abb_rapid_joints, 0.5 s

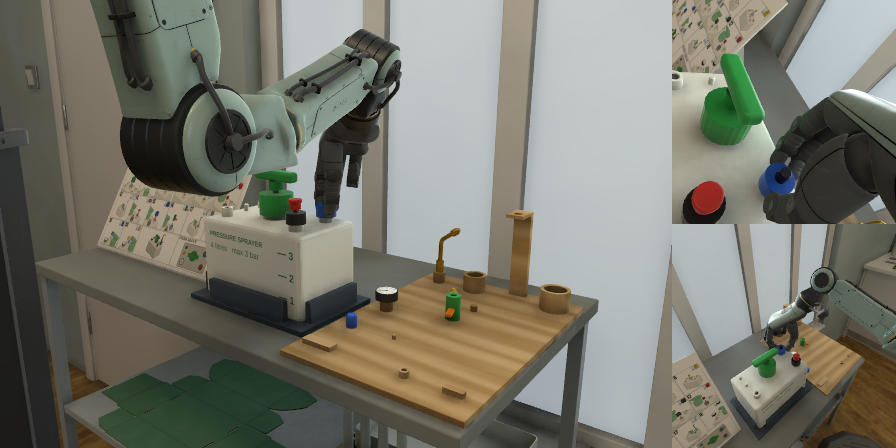R joints -61 7 102 27 -83 -32, 216 486 180, -14 -2 -99, -15 99 0, 25, tips 19 35 148, 31 81 150, 8 78 149, -13 49 74. Torso joints 813. Base. Camera 301 -458 385, -7 97 -24, 100 7 -1
MoveAbsJ [-61.2,7.4,101.7,27.3,-82.5,-32.0], vmax, fine, tool0;
g_MoveTo 25.3;
Set_thumb [18.7,35.1,148.1];
Set_index [31.1,80.7,150.2];
Set_middle [7.7,78.3,149.5];
Set_ring [-13.2,48.5,73.8];
Set_torso [812.5];
Set_base [0.0,0.0,0.0];

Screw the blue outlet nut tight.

MoveAbsJ [-71.2,0.2,110.3,0.5,-72.6,11.7], vmax, fine, tool0;
g_MoveTo 10.1;
Set_thumb [21.3,48.1,144.3];
Set_index [29.9,72.2,148.2];
Set_middle [7.8,73.2,147.3];
Set_ring [-13.2,50.0,68.9];
